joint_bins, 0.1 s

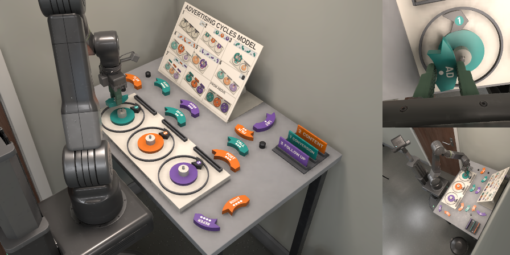R joints -59 29 103 0 47 63, 323 309 93, 0 0 -100, -7 -100 0, 30. Torso joints 468. Base. Camera -210 -767 1040, 46 57 -68, 77 -63 0

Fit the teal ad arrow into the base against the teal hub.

134 126 132 126 126 90 0 128 128 128 128
